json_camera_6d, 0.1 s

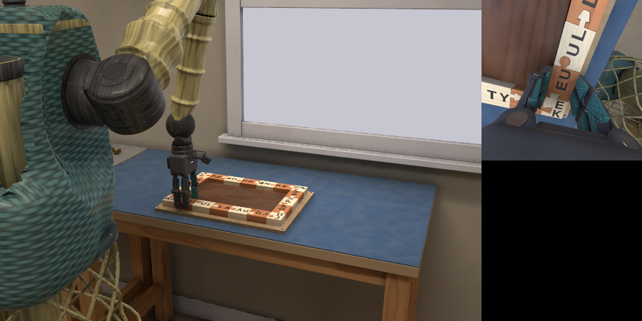R -168 114 1619, 4 95 30, -40 29 -87, 43. Base. Camera 678, -1 -95 -33
{"arm": {"position": [-0.168, 0.114, 1.619], "rotation": [0.917, 0.084, -0.391, -0.398, 0.293, -0.870], "gripper": 0.043}, "base": [0.000, 0.000, 0.000]}

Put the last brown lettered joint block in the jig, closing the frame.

{"arm": {"position": [-0.167, 0.114, 1.619], "rotation": [0.917, 0.085, -0.391, -0.398, 0.293, -0.870], "gripper": 0.055}, "base": [0.000, 0.000, 0.000]}
